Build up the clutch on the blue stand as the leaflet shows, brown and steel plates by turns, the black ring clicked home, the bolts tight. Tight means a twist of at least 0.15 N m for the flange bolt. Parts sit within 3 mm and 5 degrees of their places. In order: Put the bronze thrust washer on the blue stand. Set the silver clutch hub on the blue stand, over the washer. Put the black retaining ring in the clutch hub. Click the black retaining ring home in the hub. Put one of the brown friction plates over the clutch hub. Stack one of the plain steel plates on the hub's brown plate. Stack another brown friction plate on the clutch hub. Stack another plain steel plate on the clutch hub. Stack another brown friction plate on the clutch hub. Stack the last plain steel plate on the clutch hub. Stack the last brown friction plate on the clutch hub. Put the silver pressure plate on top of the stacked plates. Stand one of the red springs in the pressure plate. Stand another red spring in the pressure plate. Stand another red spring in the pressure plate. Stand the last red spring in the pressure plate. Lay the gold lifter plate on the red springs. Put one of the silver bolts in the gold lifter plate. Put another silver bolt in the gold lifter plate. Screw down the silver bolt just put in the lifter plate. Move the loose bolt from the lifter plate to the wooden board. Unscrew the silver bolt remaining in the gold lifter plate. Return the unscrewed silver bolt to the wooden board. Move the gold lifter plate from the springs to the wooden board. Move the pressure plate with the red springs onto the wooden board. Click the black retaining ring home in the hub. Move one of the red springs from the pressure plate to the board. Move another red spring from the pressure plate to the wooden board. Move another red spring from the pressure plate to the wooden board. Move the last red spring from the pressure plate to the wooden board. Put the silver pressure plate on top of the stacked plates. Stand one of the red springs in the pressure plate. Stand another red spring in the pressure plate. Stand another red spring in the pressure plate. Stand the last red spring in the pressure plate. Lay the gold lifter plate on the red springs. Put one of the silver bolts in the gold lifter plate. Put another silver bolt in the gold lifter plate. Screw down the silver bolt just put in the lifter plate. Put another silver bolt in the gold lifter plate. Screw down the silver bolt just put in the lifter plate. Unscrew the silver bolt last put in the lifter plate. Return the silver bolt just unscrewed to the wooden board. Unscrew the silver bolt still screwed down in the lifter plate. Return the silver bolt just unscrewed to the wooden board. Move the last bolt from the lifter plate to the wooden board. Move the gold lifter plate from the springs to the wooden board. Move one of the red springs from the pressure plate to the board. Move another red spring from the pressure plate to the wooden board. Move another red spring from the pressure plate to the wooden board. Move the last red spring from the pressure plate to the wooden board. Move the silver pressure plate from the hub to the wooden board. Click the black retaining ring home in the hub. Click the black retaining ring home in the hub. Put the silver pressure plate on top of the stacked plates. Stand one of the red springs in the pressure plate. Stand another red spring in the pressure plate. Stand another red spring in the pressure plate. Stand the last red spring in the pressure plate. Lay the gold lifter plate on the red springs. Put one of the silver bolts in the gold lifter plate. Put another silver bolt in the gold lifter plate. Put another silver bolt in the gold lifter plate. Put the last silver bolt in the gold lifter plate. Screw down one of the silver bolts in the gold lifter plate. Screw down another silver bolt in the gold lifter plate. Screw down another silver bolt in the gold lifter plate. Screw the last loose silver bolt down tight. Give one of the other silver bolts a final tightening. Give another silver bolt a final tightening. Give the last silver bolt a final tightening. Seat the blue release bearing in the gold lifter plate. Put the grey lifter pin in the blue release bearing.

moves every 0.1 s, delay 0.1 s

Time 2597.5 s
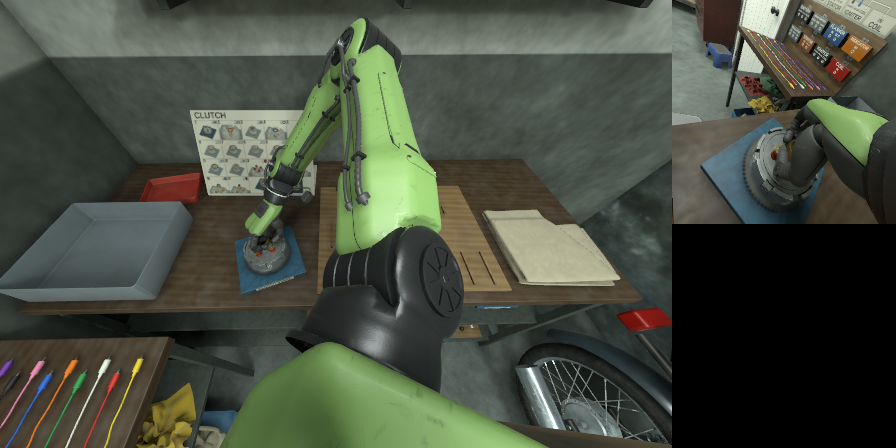C552 R456635335501599488426493433005t518532607i519562609m507543570r489542560e515532354 E434552

Rr500499504
Rm500500502
R500500500500499500500
R500500500502494501500
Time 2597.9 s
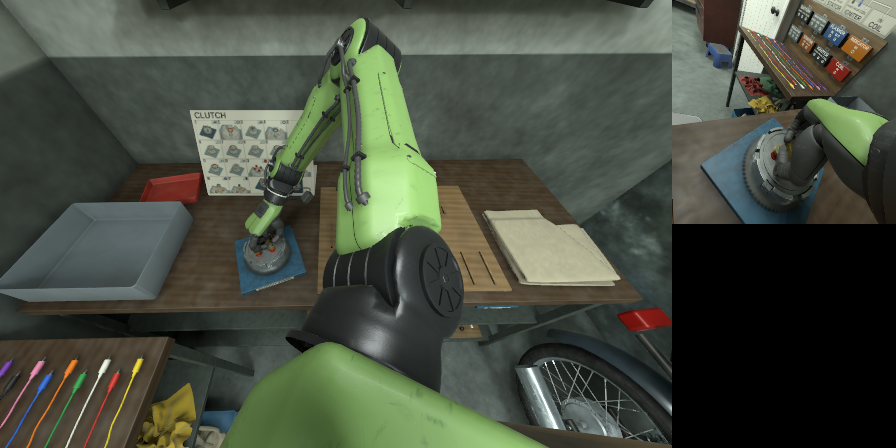C552 R457636335501599488426493433005t518532607i518562608m506543574r490541566e515532354 E434552

R500500499504487501500
R500499498505484501500
R499500499505484501500
R500500499504484501500
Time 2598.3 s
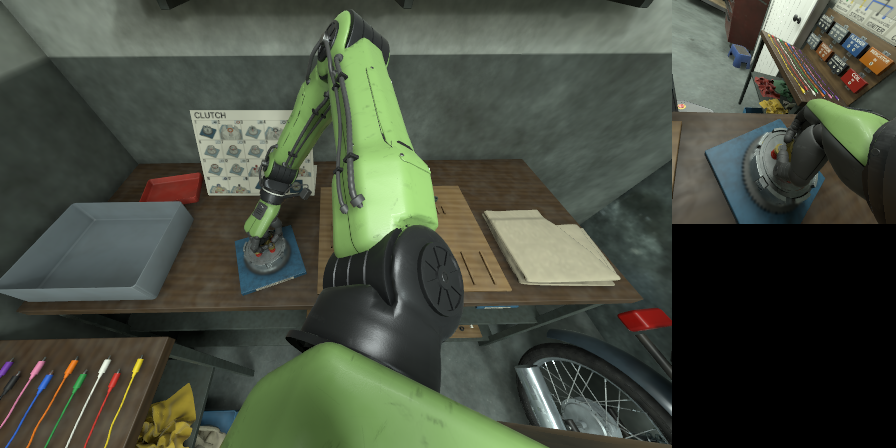C552 R457635335501600494440496420005t518532607i518562608m506543574r490541566e510530353 E434552

R501500499503484501500
R501500499502484501500
R500499499502484501500
R500499499502484500500
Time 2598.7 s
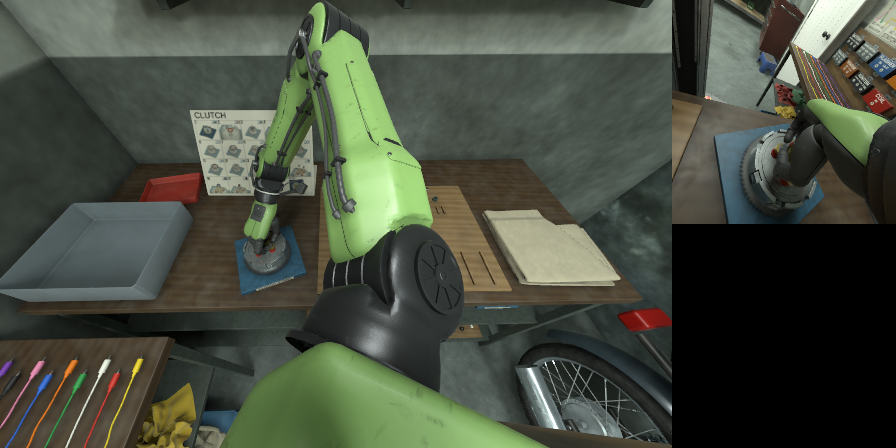C552 R457635335500600499461499408005t518532607i518562608m506543574r490541566e502527351 E434552

R500500499501484500500
R500500499500484500500
R500500500500485500500
R500500500499485500500
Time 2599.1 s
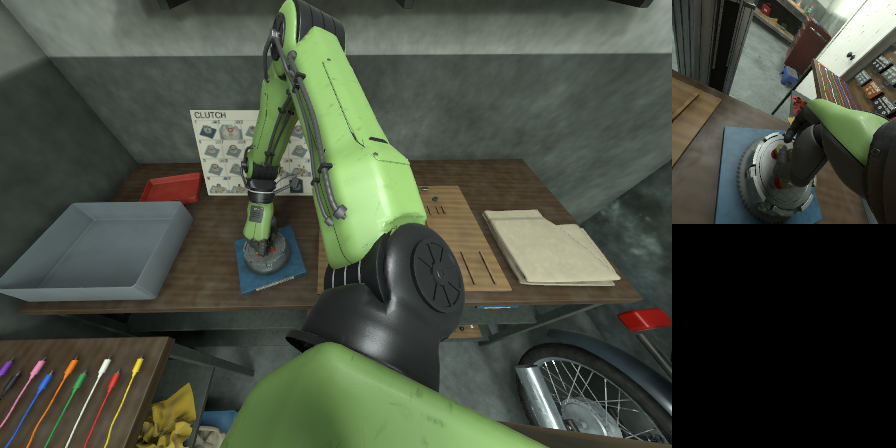C552 R457635334500600500484500401005t518532607i518562608m506543574r490541566e493526349 E434552

R501500499498484499500
R500500499498484499500
R500500500498485500500
R500500500498491500500
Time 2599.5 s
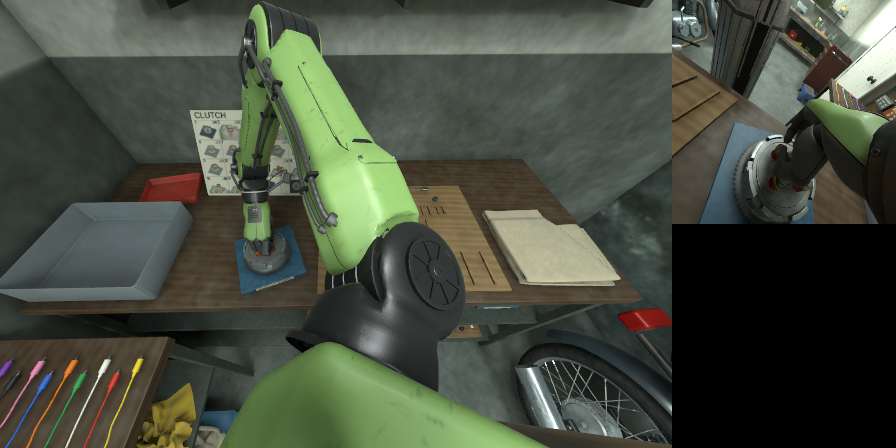C552 R457636334501600497507497400005t518532607i518562608m506543574r490541566e485526346 E434552

R500500500499497500500
hold
R500499500t500504499i501496500
Rt500505499i501495500
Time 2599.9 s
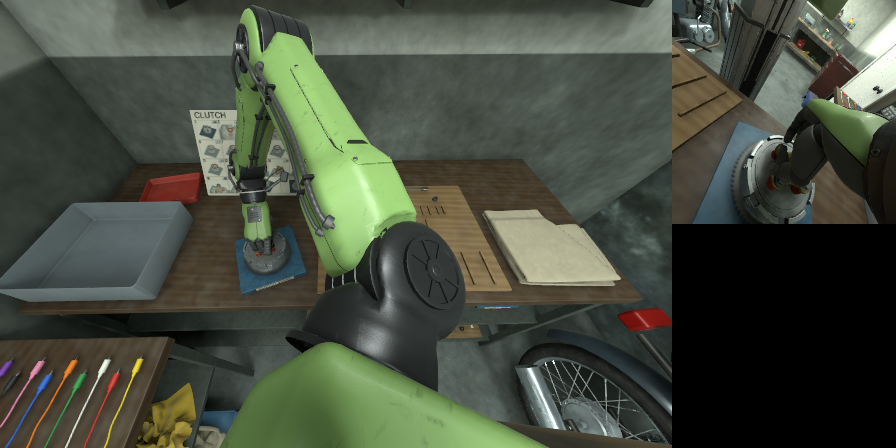C552 R457635334500600496513496401005t518532607i518562608m506543574r490541566e482527345 E434552

hold
Rt500502500i500495500
Rt500497500i500495500
Rt500498499i500499499
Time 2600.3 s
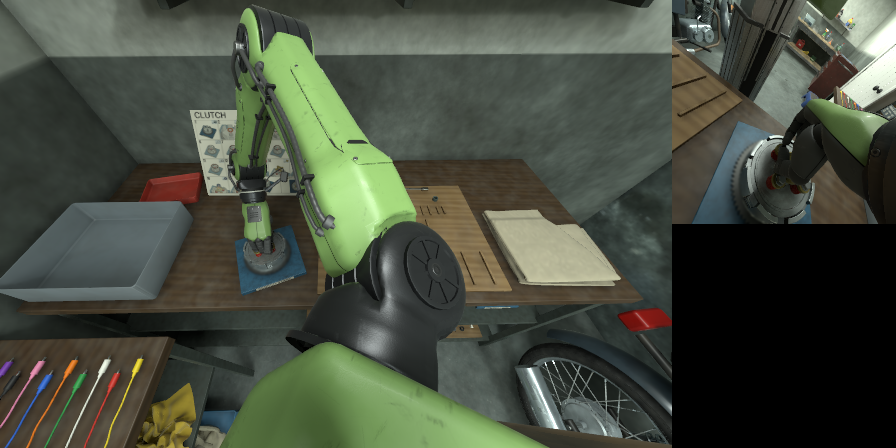C552 R457635334501600496513496401000t518536606i518557609m506543574r490541566e482527345 E434552

Rt500502498i501497497m500500498r500500499
Rt500506497i501494496m500500497r500500497
Rt500506497i501493496m500500497
Rt501507497i502492496m500500497r500500497
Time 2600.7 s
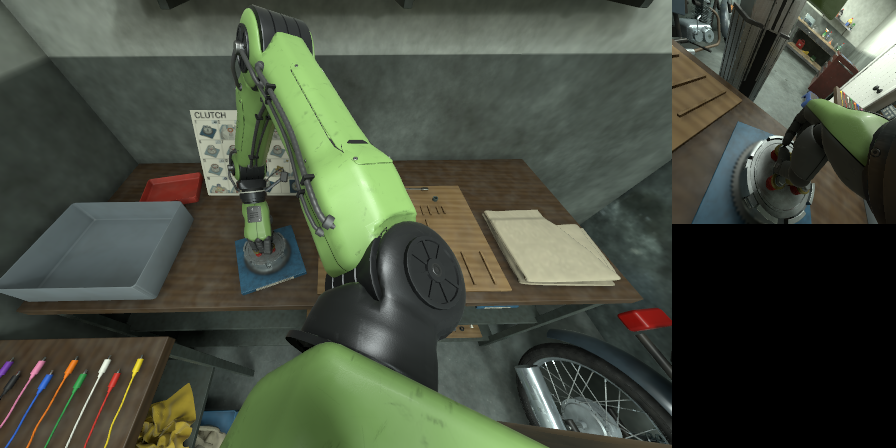C552 R457635334501600496513496401000t518535605i519556608m506543572r490541564e482527345 E434552

Rm500500497r500500497
Rm500500497
R501500500500501500500m500500497r500500497
R501500500502507500500m500500497r500501497
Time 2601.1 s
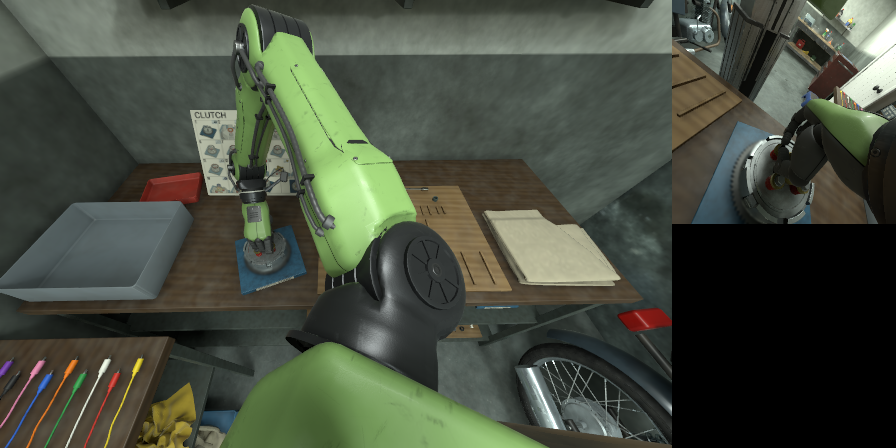C552 R457635334501600496513496401000t518535606i520556608m506543569r490541560e482527345 E434552

R501500500503513500500
R500500500503516500500t500505498i500494497m500500497r500501498
R500500501502517500500m500500497r500501498
R500500501501517500500t501506497i500493496m500501498
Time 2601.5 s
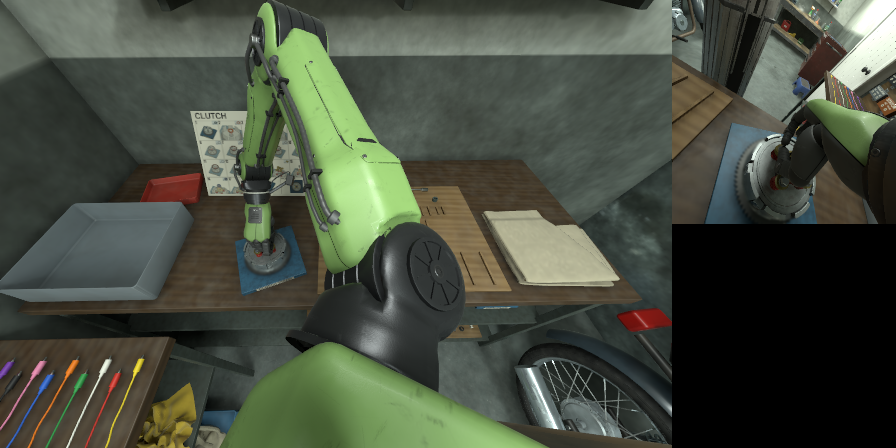C552 R457636334500600500494500400000t518535606i520556608m506543565r490542557e487526347 E434552

R499500501500517501500t501507496i500492495m500501498r500501499
R500500501499517501500
R500500501499517500500m500501499
R499500501499517499500
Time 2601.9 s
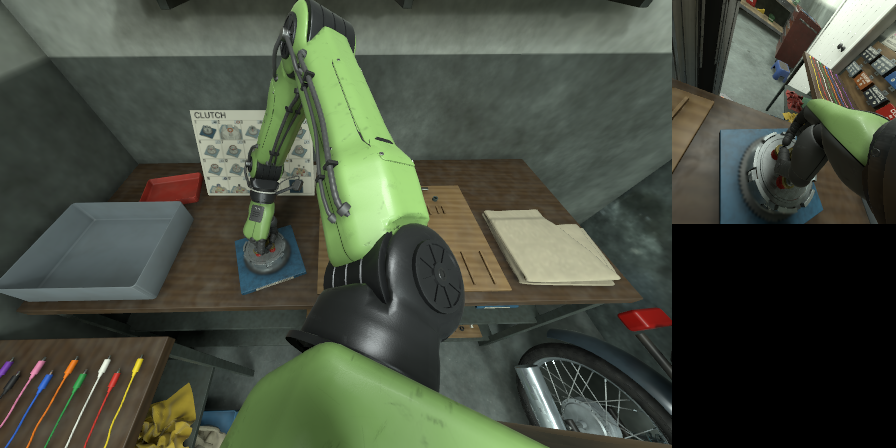C552 R457635335500600499468499405000t518535606i519556608m506544563r490543556e496526350 E434552

R499500502498517500500
R500500502497516500500
R500500502497516499500
R500500502496517499500
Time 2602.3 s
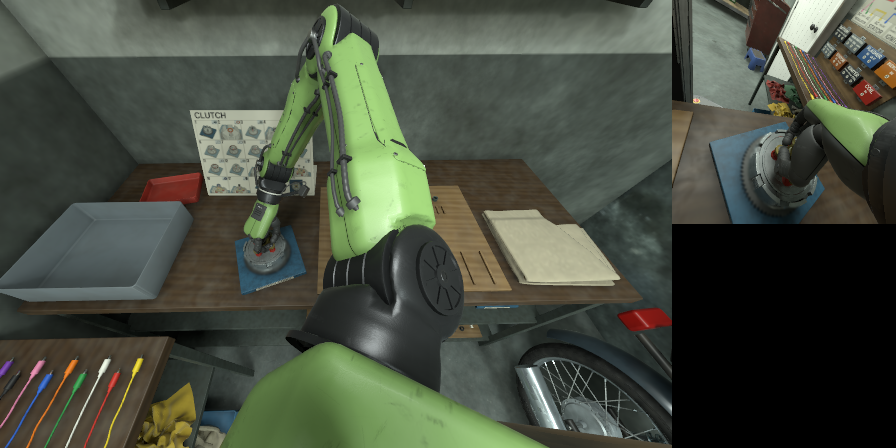C552 R457635335500600496446497416000t518535606i519556608m506545562r490543556e505528352 E434552

R500500502496517499500
R500501502495516498500
R500501502494515498500t500505498i501494497
R500501502496510499500t500502499i500498499
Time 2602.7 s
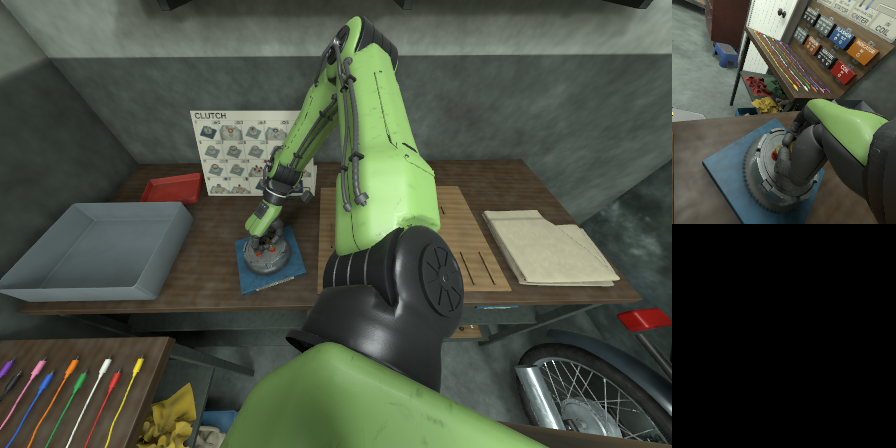C552 R457636335501599489427493432000t518535606i518556608m506545562r490543556e513532354 E434552

Rt500499500i500501500
Rt500497500i500502500
Rt500496501i500504500
Rt500498500
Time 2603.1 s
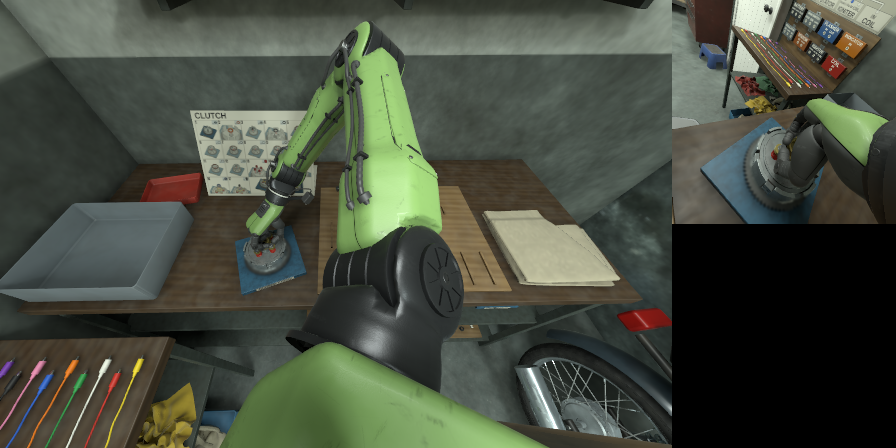C552 R457636335501599487423492437002t518534606i518558608m506545562r490543556e516533354 E434552

Ri499504500m500499502r500499502
Rm500499506r500499505
Rt500500501i500501499r500499505
Rm500500506r500499506
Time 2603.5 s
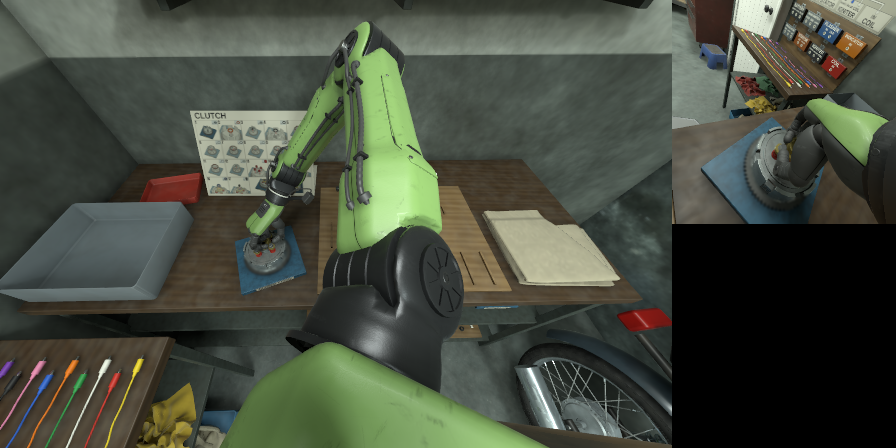C552 R457636335501599487423492437005t518533606i518562608m506544566r490542559e516533354 E434552

Rm500500506r500499505
Rm500500505r500499504
Rm500500502
R499500499500499500500m500500502
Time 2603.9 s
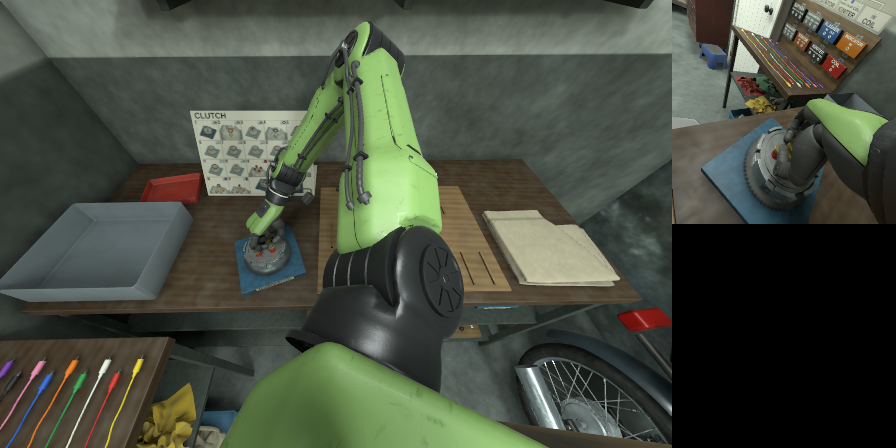C552 R457636335501599487423492437005t518533607i518562608m506544573r490541565e516533354 E434552

R499499499503493501500r500500501
R499499499505487502500
R500500499506484502500
R500500498505483501500
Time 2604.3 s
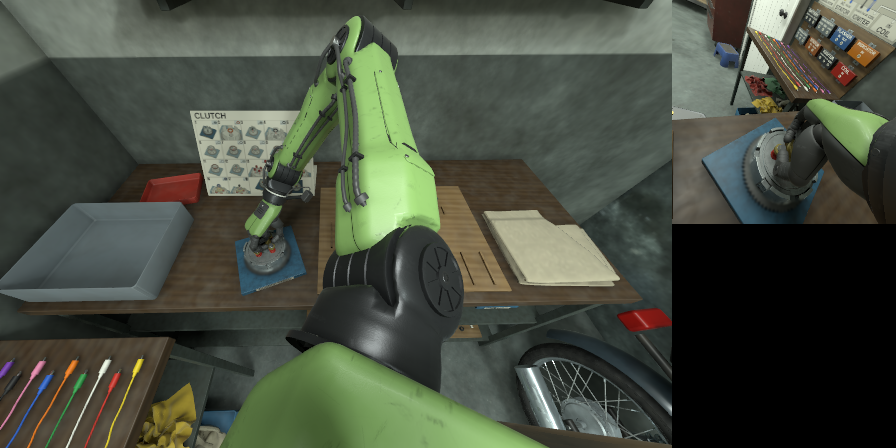C552 R457636335500600492432494427005t518533607i518562608m506544574r490540566e513531353 E434552

R499500498504483501500
R499500498504483501500
R500500499504484500500
R500499499503484500500
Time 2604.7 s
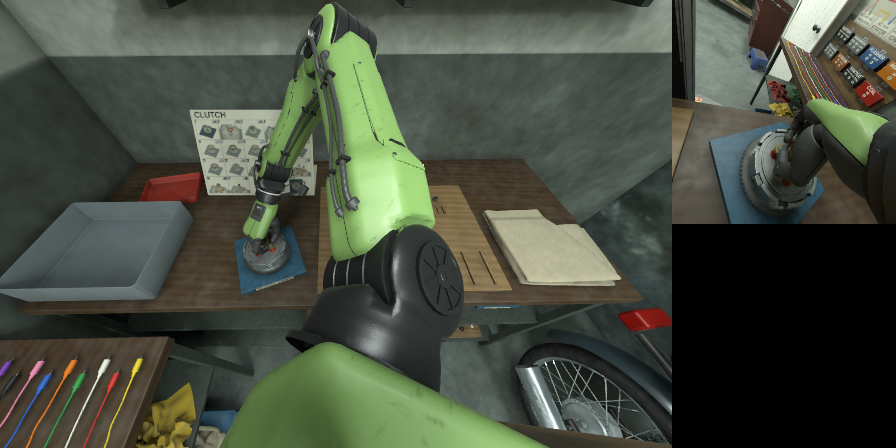C552 R456635334500600498453498412005t518533607i518562608m506544574r490540566e505528352 E434552

R500499499502483500500
R500500499501483500500
R500500500500484500500
R500500499499484500500
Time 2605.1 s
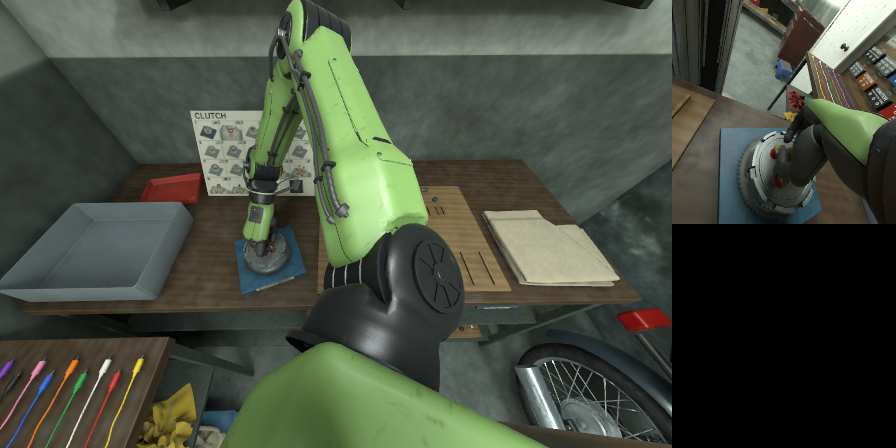C552 R457636334500600501476501403005t518533607i518562608m506544574r490540566e495526349 E434552

R500500499499483500500
R500500499498483500500
R500500500498484500500
R500500500497485499500
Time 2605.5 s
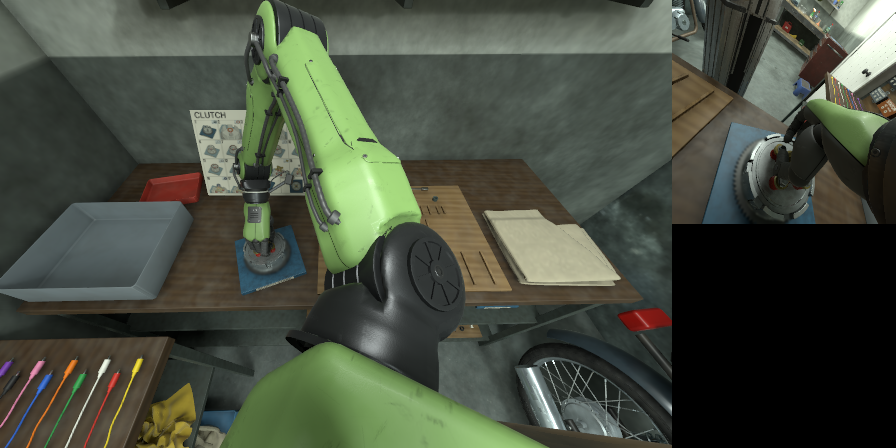C552 R457635334500600499501499400005t518533607i518562608m506544574r490540566e487526347 E434552

R501500500498490499500
R500500500
hold
Rt499504499i500496500
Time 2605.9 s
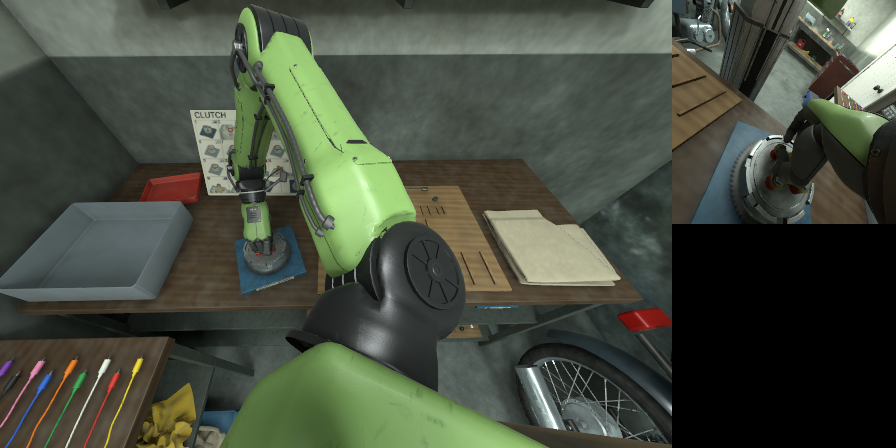C552 R457635334501600496513496401005t518533607i518562608m506544574r490540566e482526345 E434552

Rt499505500
Ri500495500
Rt500501500i500495500
Rt500496500i500495500
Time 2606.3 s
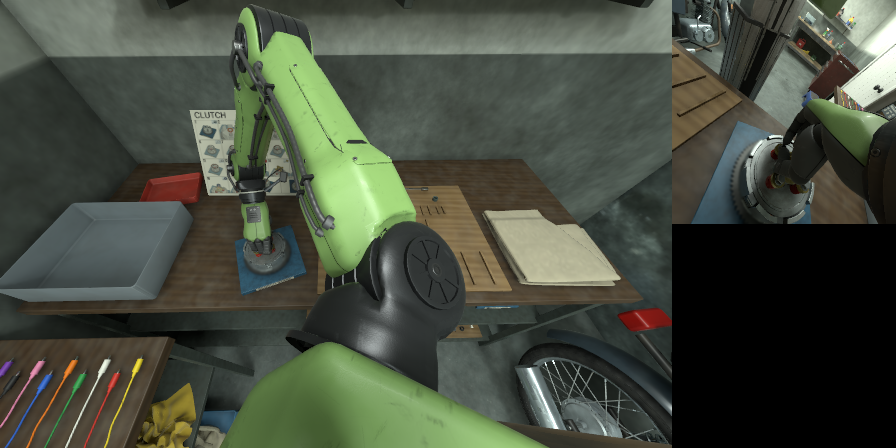C552 R457635334501600496513496401000t517536607i518557608m506544574r490540566e482526345 E434552

Rt500498499i500499499
Rt501502498i501497498m500500498r500500498
Rt501506497i501495496m500500497r500500497
Rt501507496i501494496m500500497r500500497
Rt501505498i501495497m500500497r500500497
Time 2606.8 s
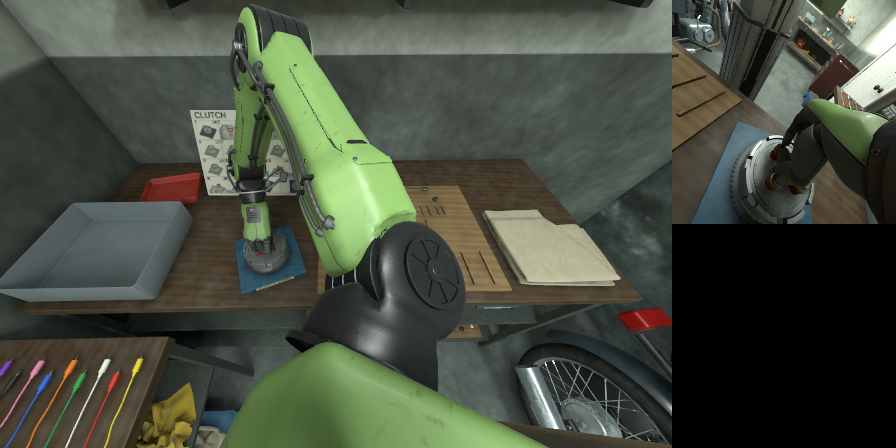C552 R457635334501600496513496401000t518535606i519556608m506544573r490541565e482526345 E434552

Rt500503499i500497499m500500497r500500497
Rm500500497r500500497
R500500500500501500500m500500497r500500497
R500500500502507500500i501496498m500500497r500501498
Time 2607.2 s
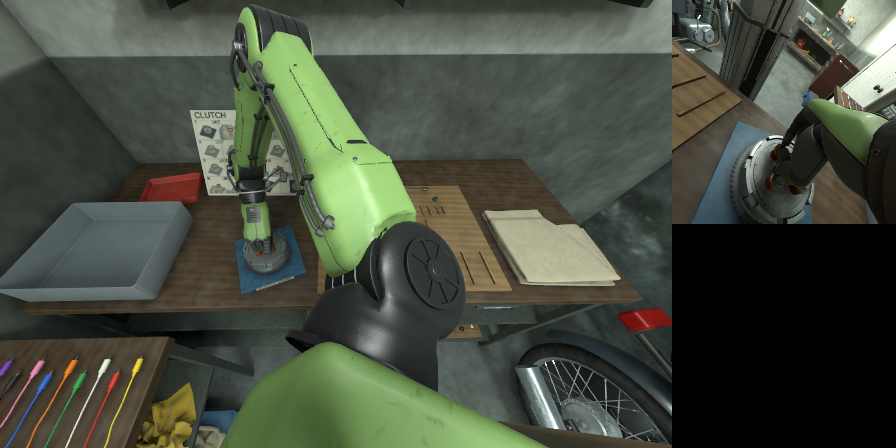C552 R457635334501600496513496401000t517535606i519556608m507544569r490541561e482526345 E434552

R500500500503513500500
R500500500503516501500
R500500501502516501500
R500500501501516500500
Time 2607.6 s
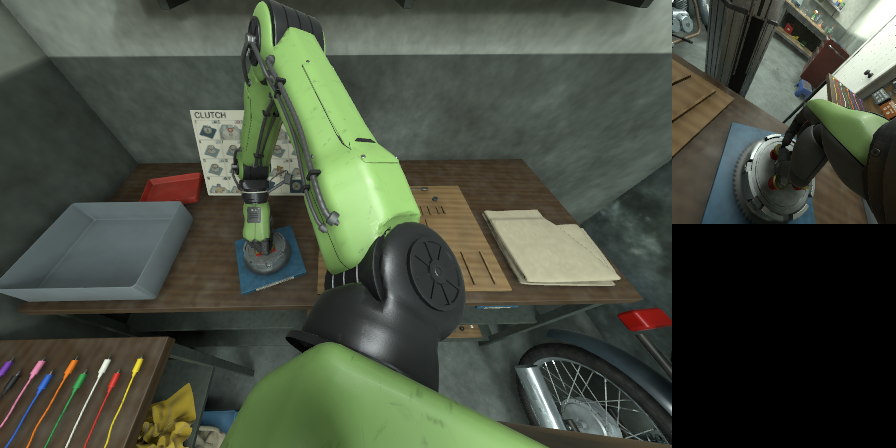C552 R457635334500600500497500400000t517535606i519556608m507544566r490541559e487525347 E434552

R500500500501516500500m500501499r500501499
R500500501500516500500
R500500501499516500500
R500500501499516500500i500497498
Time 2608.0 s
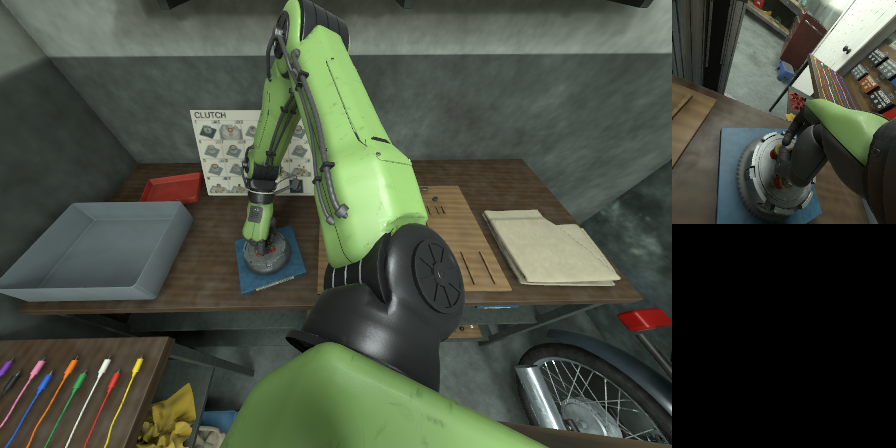C552 R456635334500600501473501404000t517535606i519556608m507545565r490542558e496526349 E434552

R500500501498516500500t501504498i501496498
R500500501498516500500t501503498
R500500501497516499500i501497498
R501500501496516499500
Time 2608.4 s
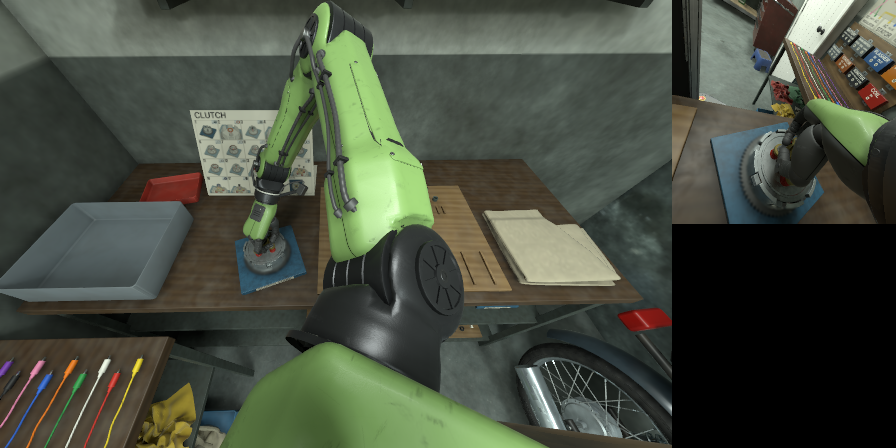C552 R456635335500600498450498413000t518535606i519556608m507545565r490542558e504528352 E434552

R501500501496515499500
R500500501496515499500
R500500500495515499500t500502499i500497499
R500500500497509499500t500501500i500499500
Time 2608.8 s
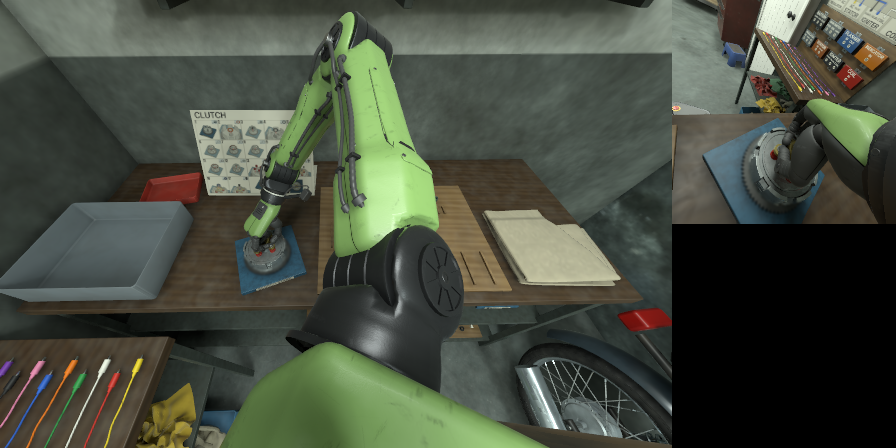C552 R456635335501600492432495427000t518535606i519556608m507545565r490542558e512531353 E434552

Rt500499500i500501500
R500500500500500500500t500498500i500502500
Rt500496500i500504500
Rt500498500i499505500m500500502r500499502
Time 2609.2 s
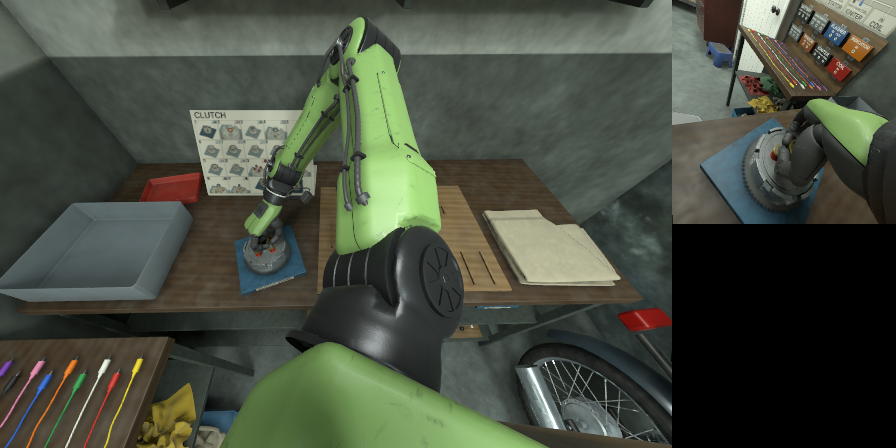C552 R456635335501599489426493433001t518535606i519557608m507545565r490542558e515532354 E434552

Rm500499505r500498505
Rm500500506r500499505
Rt500500501m500500505r500499505
Rm500500504
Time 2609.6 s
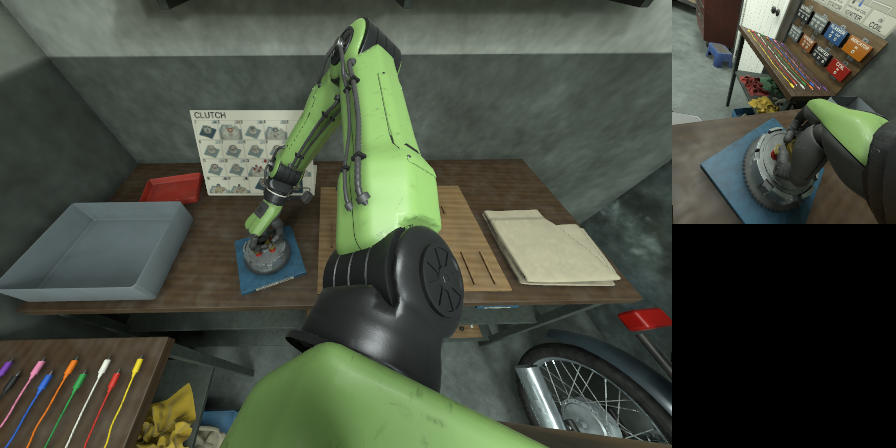C552 R456636335501599489426493433005t518533606i518561608m507544569r490541562e515532354 E434552

Rr500499503
hold
Rm500500501r500500501
hold
R500499499502494501500
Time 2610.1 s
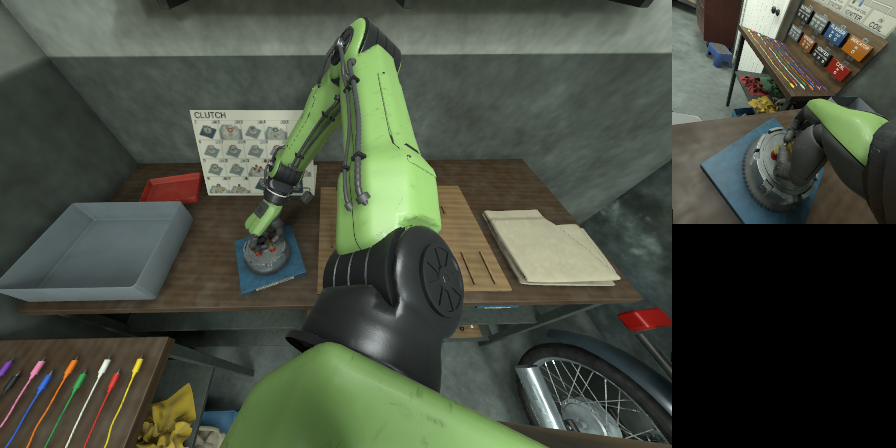C552 R456636335501599489426493433005t517533607i518562608m507544574r490540566e515532354 E434552

R500499499504487501500
R500500499505484501500
R500500499505484501500
R500500498504484501500
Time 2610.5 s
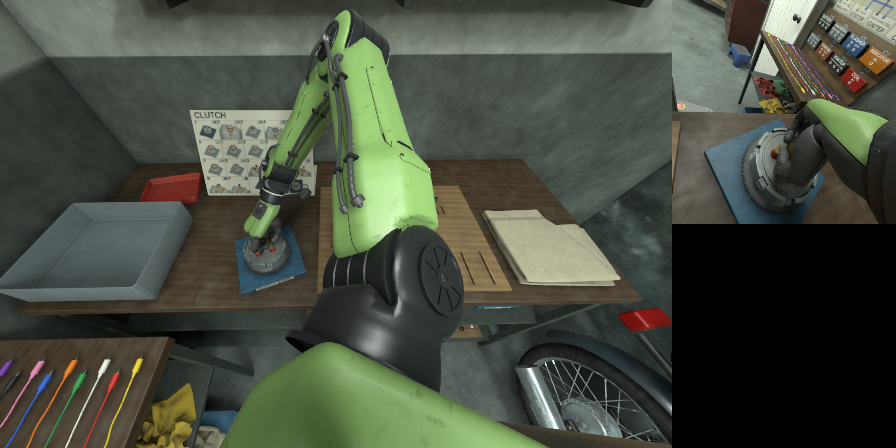C552 R457635335501600494439496420005t518533607i518562608m507544574r490540566e510530353 E434552

R501500499503484501500
R501499499503484501500
R500499499502484500500
R500500499501484500500
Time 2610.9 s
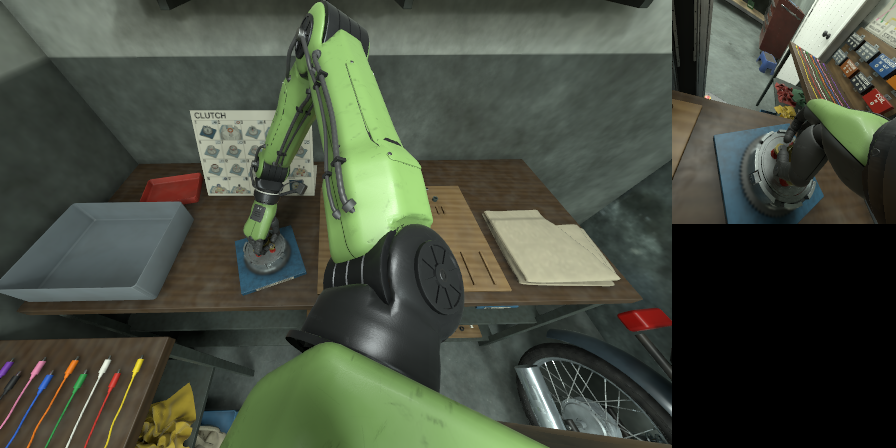C552 R457636335500600499461499408005t518533607i518562608m507544574r490540566e502527351 E434552

R500501499501484500500
R500500500501484500500
R500500500500485500500
R500499499499485500500
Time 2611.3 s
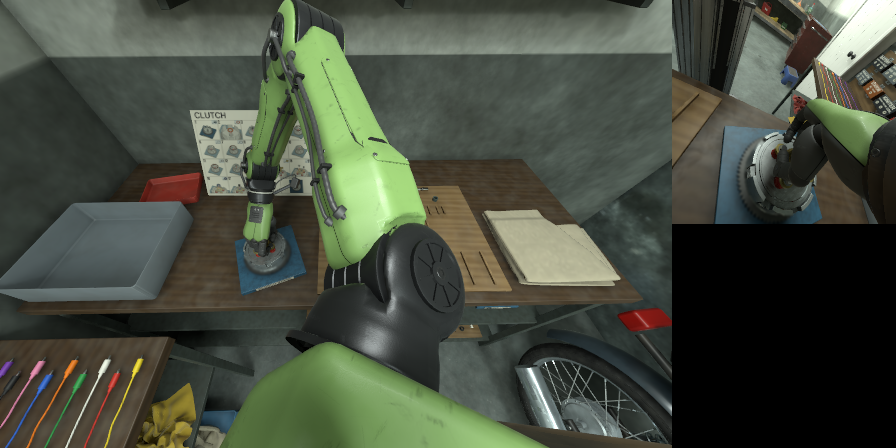C552 R457636335500600500484500401005t518533607i518562608m507544574r490540566e493526349 E434552

R501500499498484500500
R501500500498484500500
R500500500497485499500
R500499499498491499500
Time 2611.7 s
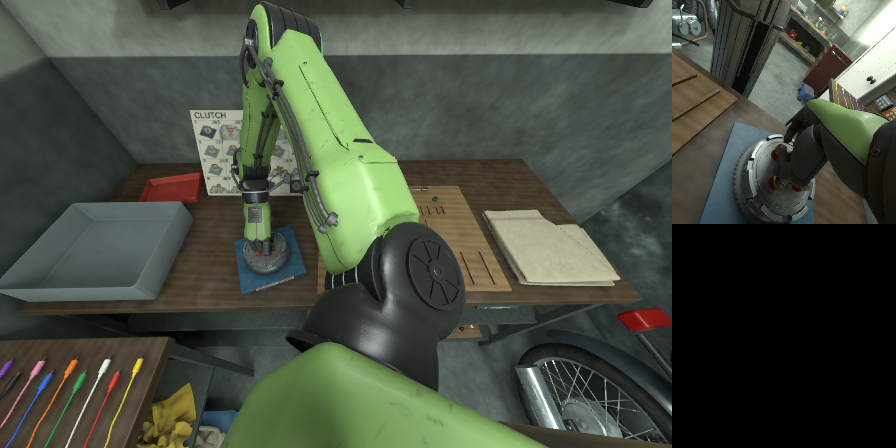C552 R457636334500600497507497400005t518533607i518562608m507544574r490540566e485526346 E434552

hold
R500500500
Rt500504500i500496500
Rt500505500i500495500
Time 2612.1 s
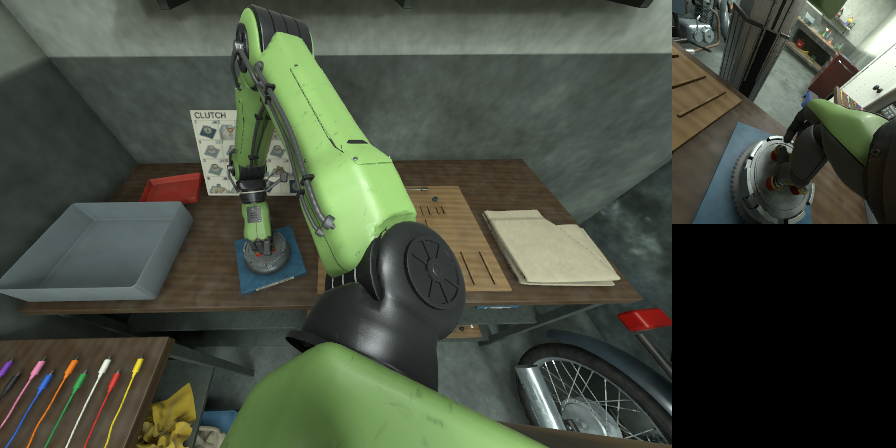C552 R457635334501600496512496401005t518533607i518562608m507544574r490540566e482527345 E434552

Ri501495500
Rt500501500i501495500
Rt500497500i500497500
Rt500500498i500497498
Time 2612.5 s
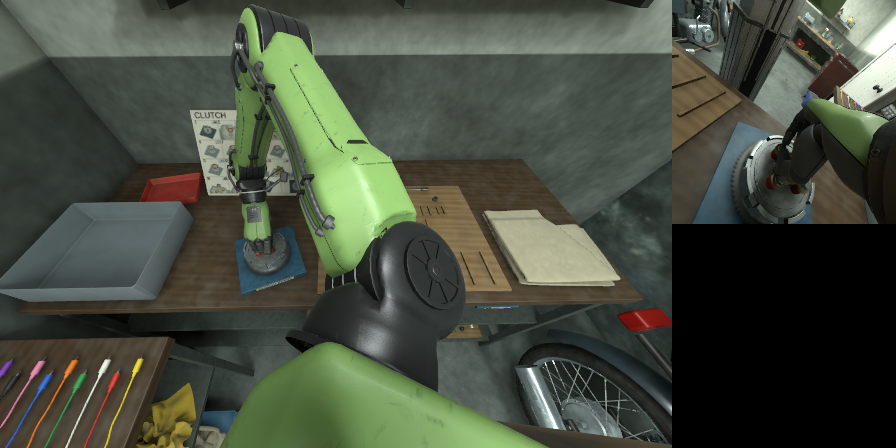C552 R457635334501600496512496401000t518536607i519557609m507544574r490540566e482527345 E434552

Rt501504496i501495496m500500497r500500497
Rt501507496i502494495
Rm500500497r500500497
Rt500508497i501492496m500500497r500500497
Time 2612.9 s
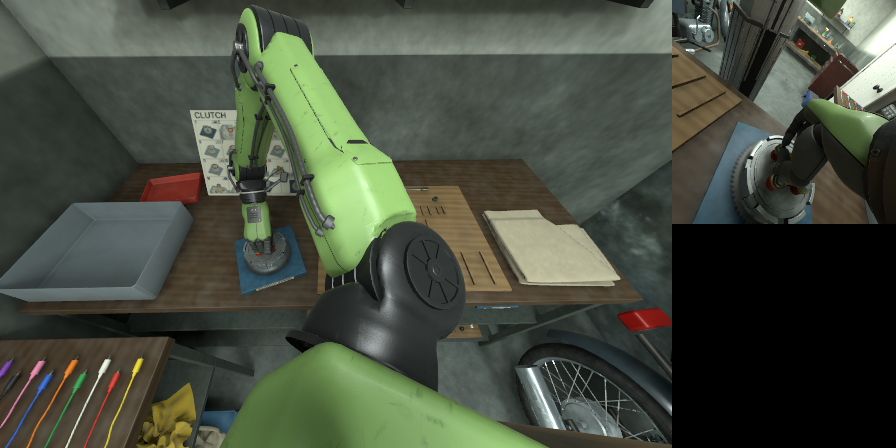C552 R457635334501600496512496401000t518535606i519556608m507544571r490540563e482527345 E434552

R501500500500501500500m500500497r500500497
R501500500501506500500m500500497r500500497
R500500500503513500500m500500497r500500497
R500500500503517500500
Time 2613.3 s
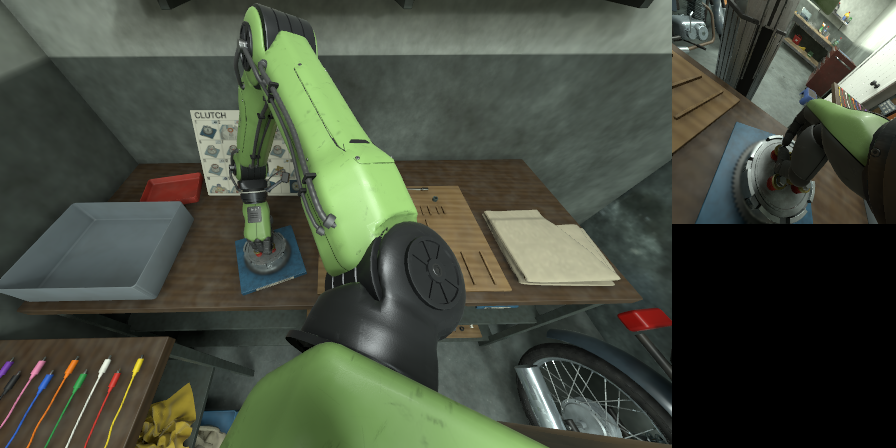C552 R457635334501600497506497400000t518535606i519556608m507544568r490540560e483526345 E434552

R500500501502517501500t501507496m500500497r500501498
R500500501501517501500
R500500501501517500500m500500497r500501498
R500500501500517500500
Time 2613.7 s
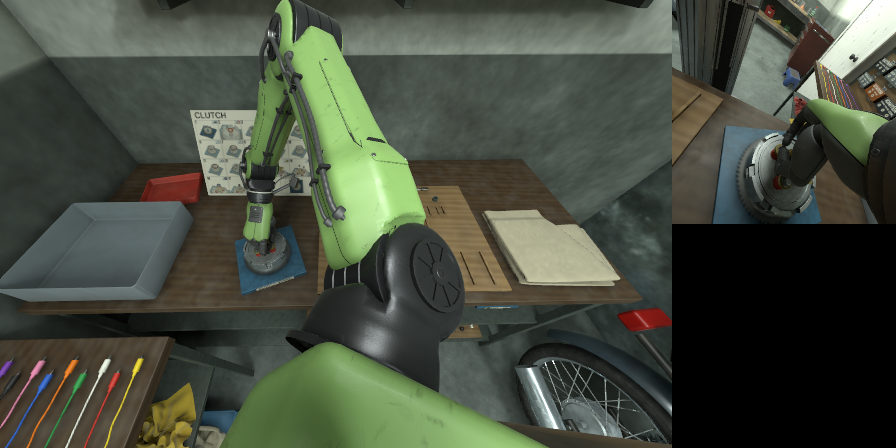C552 R457635334500600500480500402000t518535606i519556608m507544565r490541558e492526348 E434552

R500500501499516500500
R500500501499516500500m500501499r500502499
R500500501498517500500
R500500501497517499500
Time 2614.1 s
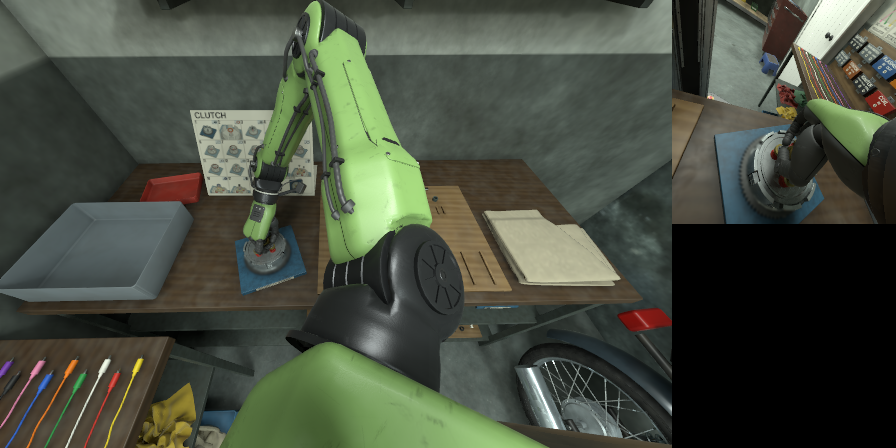C552 R457635335500600499457499410000t518535606i519556608m507545563r490542556e501527351 E434552

R500500501496517499500
R500500501496516499500
R500500501496516499500
R500500501495516498500
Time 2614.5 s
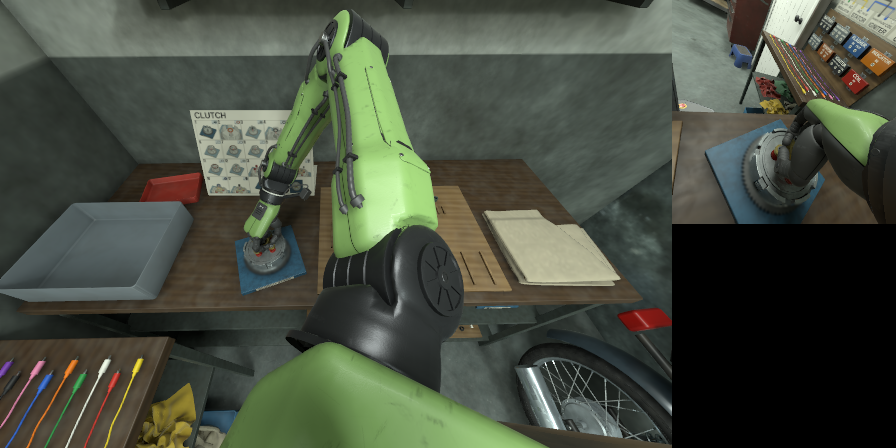C552 R457635335501600493436495424000t518535606i519556608m507545562r490543556e509530353 E434552

R500500502494515498500t500505497i501494496
R500500501496510499500t500502499i500498499
Rt500499500i500501500
Rt500498500i500502500
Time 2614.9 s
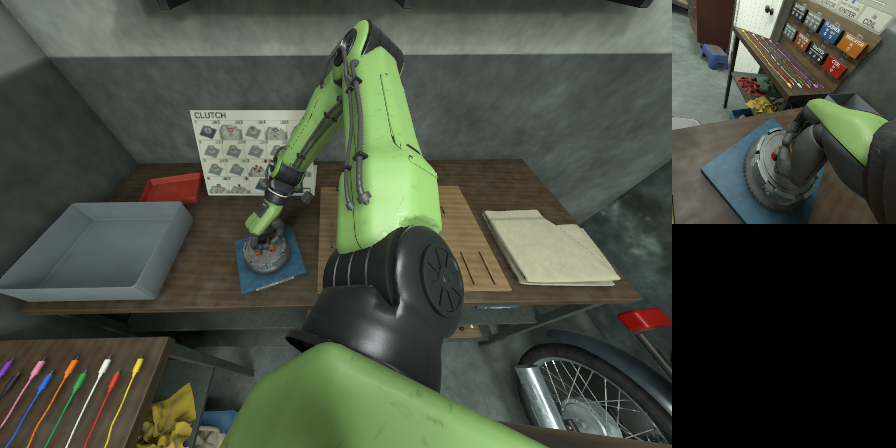C552 R457635335501599486423492437000t518535606i518556608m507545562r490543556e516533354 E434552

Rt500495502i499504500
Rt500498501i499505500m500499503r500499502
Rt500499500m500499506r500499505
Rm500500507r500499505
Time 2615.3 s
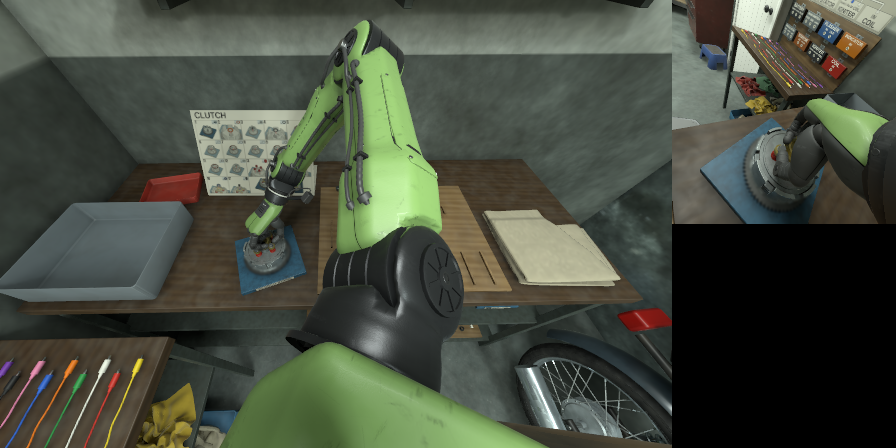C552 R457635335501599486423492437005t518532607i518560608m507544564r490543557e516533354 E434552

Rm500500506r500499505
Rm499500506r500499505
Rm499500502r500499505
Rm500500502r500499503
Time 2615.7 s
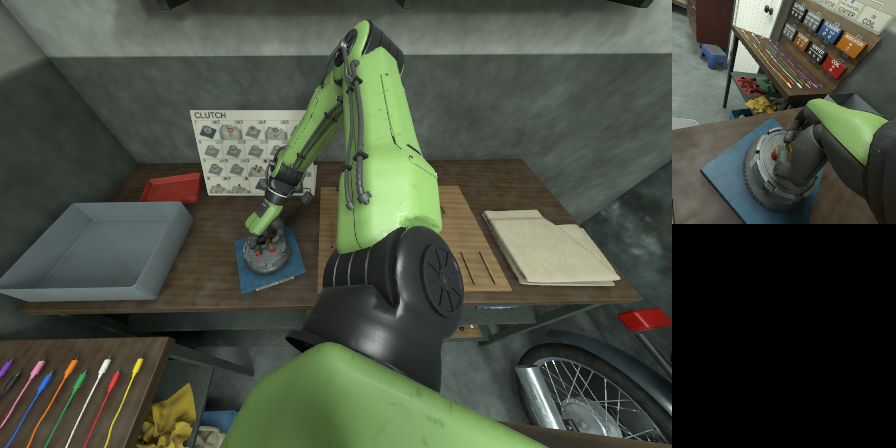C552 R457635335501599486423492437005t518532606i518562608m506544572r490541563e516533354 E434552

Rm500500502r500499502
R500500500501499500500m500500502
R500500500503493501500
R501500499505487502500m500500501
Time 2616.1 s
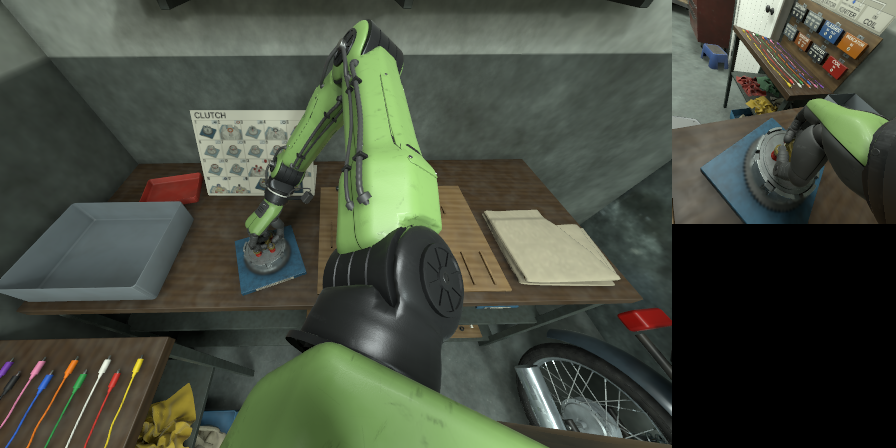C552 R457636335501599487424493435005t518532606i518562608m506544574r490540566e516533354 E434552

R500500499505484502500
R500500499505483501500
R500500499505483501500
R500499499504483501500
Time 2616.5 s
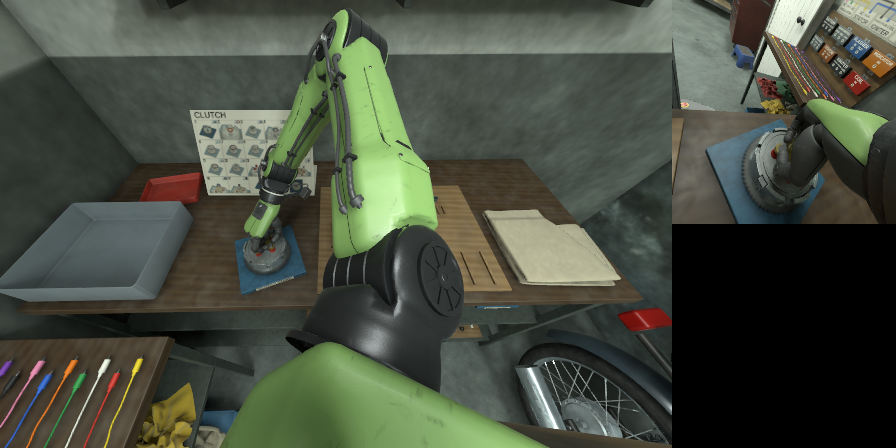C552 R457635335501600495442496419005t518532606i518562608m506544574r490540566e509530353 E434552

R500500499503483501500
R500500499502484501500
R500500499502484500500
R500500499502483500500
